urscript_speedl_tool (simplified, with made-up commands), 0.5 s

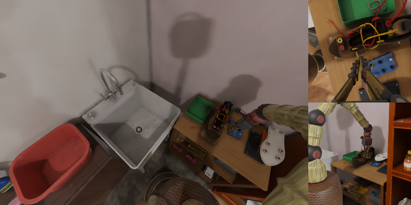R 532 738 303, -8 99 10, 76 -1 65, 2. Base. Head 39 54. Camera 841, 0 81 59, 100 0 0

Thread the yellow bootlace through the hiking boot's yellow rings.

speedl(in_tool([0.023, -0.008, 0.000, -0.01, -0.01, 0.00]), a=5)
rq_move(255)
set_base([0.000, 0.000, 0.000])
set_head([0.00, 0.00])
